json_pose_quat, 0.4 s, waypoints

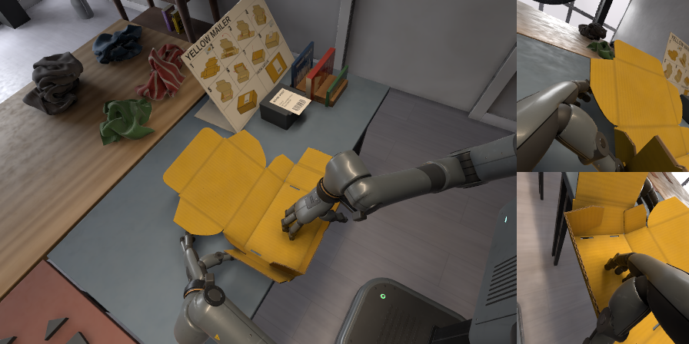R 431 -13 27, -20 -11 -97, 74 63 -23, 96, tips 18 -26 116, 30 116 116, 6 123 114, -19 115 116. L 629 155 46, -4 -88 -48, -100 1 6, 96, tips 18 29 111, 31 -123 112, 6 -124 113, -20 -125 110. Base. Camera 328 303 794, 36 -42 -83, -84 -53 -10
{"right": {"position": [0.431, -0.013, 0.027], "rotation": [0.069, -0.419, -0.900, 0.093], "gripper": 0.096, "thumb": [0.018, -0.026, 0.116], "index": [0.030, 0.116, 0.116], "middle": [0.006, 0.123, 0.114], "ring": [-0.019, 0.115, 0.116]}, "left": {"position": [0.629, 0.155, 0.046], "rotation": [0.382, 0.615, -0.600, 0.340], "gripper": 0.096, "thumb": [0.018, 0.029, 0.111], "index": [0.031, -0.123, 0.112], "middle": [0.006, -0.124, 0.113], "ring": [-0.020, -0.125, 0.110]}, "base": [0.000, 0.000, 0.000]}

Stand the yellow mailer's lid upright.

{"right": {"position": [0.439, -0.022, 0.018], "rotation": [0.084, -0.330, -0.931, 0.134], "thumb": [0.017, -0.022, 0.117], "index": [0.031, 0.116, 0.116], "middle": [0.006, 0.118, 0.117], "ring": [-0.018, 0.114, 0.117]}, "left": {"position": [0.618, 0.148, 0.055], "rotation": [0.385, 0.566, -0.615, 0.391], "thumb": [0.018, 0.033, 0.109]}}
